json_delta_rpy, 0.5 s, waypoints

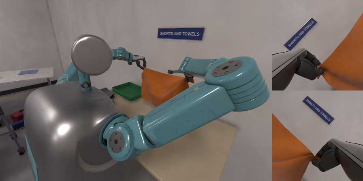R 627 -196 1193, 49 9 -87, 85 15 50, 2, tips 17 41 122, 16 59 125, 4 56 124. L 641 175 1191, 51 -6 -86, -83 24 -50, 0, tips 19 -40 123, 22 -56 125, 5 -51 124. Base. Camera -99 -434 1438, 67 61 -42, 68 -73 2

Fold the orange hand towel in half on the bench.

{"right": {"position": {"x": 4.8, "y": 34.1, "z": -0.3}, "rotation": {"roll": 0.0, "pitch": 0.0, "yaw": 1.2}, "grip": 0.00, "thumb": {"thumb_x": 1.7, "thumb_y": 22.2, "thumb_z": -10.3}, "index": {"index_x": 3.5, "index_y": -20.1, "index_z": -8.5}, "middle": {"middle_x": 0.1, "middle_y": -7.1, "middle_z": -3.0}}, "left": {"position": {"x": -3.1, "y": 35.0, "z": -0.1}, "rotation": {"roll": 0.1, "pitch": 0.0, "yaw": 1.1}, "thumb": {"thumb_x": 0.4, "thumb_y": -26.2, "thumb_z": -12.7}, "index": {"index_x": -2.2, "index_y": 19.2, "index_z": -8.6}, "middle": {"middle_x": 0.2, "middle_y": 6.1, "middle_z": -3.2}}, "base": {"forward": -1.2, "left": -20.1, "turn_left": -1.3}}
